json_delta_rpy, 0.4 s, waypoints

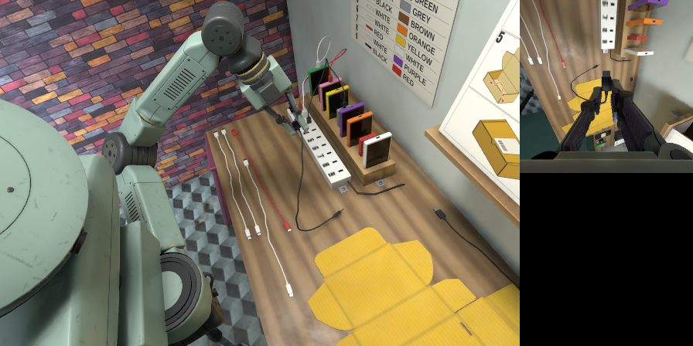R 551 256 328, 35 -14 -93, 94 3 35, 15. Base. Camera 425 -255 798, 3 66 -75, 94 -27 -20

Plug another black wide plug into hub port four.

{"arm": {"position": {"x": 14.9, "y": 91.9, "z": -90.7}, "rotation": {"roll": 10.9, "pitch": 7.4, "yaw": -26.4}, "grip": 0.09}, "base": {"forward": 0.1, "left": 0.1, "turn_left": 0.0}}
